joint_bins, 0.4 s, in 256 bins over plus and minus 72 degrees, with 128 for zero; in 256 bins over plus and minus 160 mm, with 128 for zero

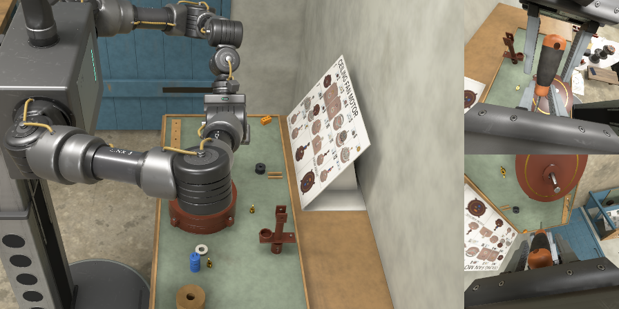R joints 103 30 -108 117 -34 6 90, 463 -12 275, -1 66 -75, -100 -1 0, 53. L joints 68 30 -62 116 -68 -2 78, 464 17 248, 1 -71 -70, -100 -1 0, 26. Torso joints 811. Base. Camera 405 -1148 1294, 5 73 -69, 100 -4 4

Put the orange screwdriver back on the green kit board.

130 131 129 129 127 130 128 122 128 128 128 128 128 128 128 0 128 128 128 128
